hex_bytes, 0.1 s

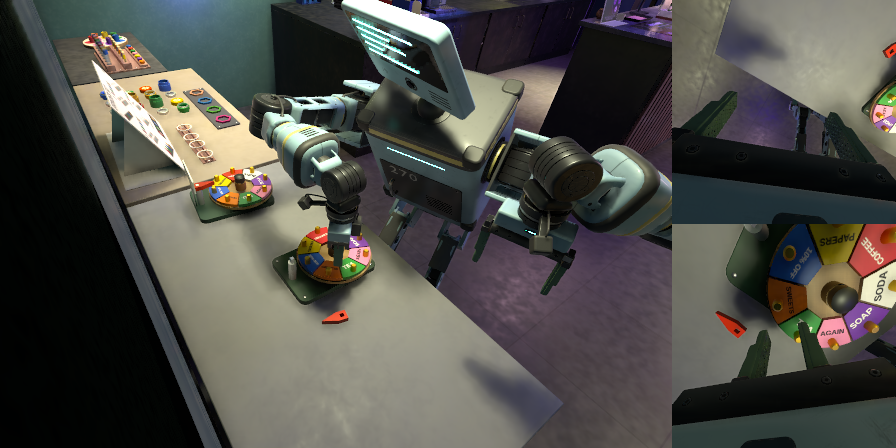R 36 630 619, 1 100 1, 10 -1 99, 36. L 330 475 442, 0 100 0, -80 0 60, 110. Base. Camera 740, 3 65 76, 100 -5 0

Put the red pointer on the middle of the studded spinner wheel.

7E674C84280C808722AD5800800800800800800000800800800
